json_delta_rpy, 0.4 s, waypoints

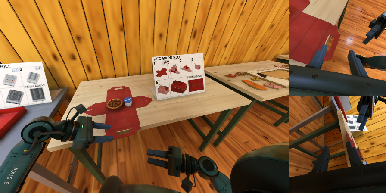R 288 -98 814, 49 87 -12, 24 0 97, 40. L 394 54 895, 14 -79 -60, -99 -17 0, 51. Base. Camera 114 -24 1263, 78 -22 -59, -27 -96 0

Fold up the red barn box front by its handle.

{"right": {"position": {"x": 0.2, "y": -0.4, "z": 0.6}}, "left": {"position": {"x": 13.6, "y": -59.9, "z": -30.4}, "rotation": {"roll": 0.5, "pitch": -0.1, "yaw": -5.0}}, "base": {"forward": 0.2, "left": -0.2, "turn_left": 0.0}}
